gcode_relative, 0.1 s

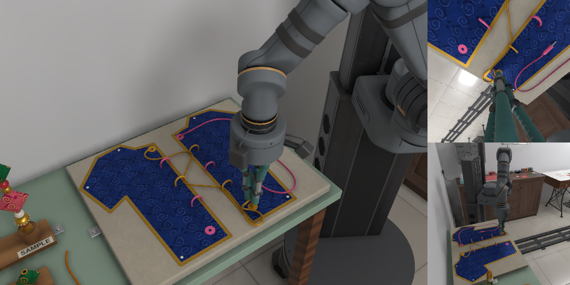R 228 -380 37, 0 0 -100, -93 -36 0, 4. Base. Camera 801 -478 715, -74 2 -67, 5 100 -2

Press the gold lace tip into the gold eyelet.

G91 G1 X0.0 Y-0.1 Z-1.7 A0.0 B0.0 C0.0 S0.0
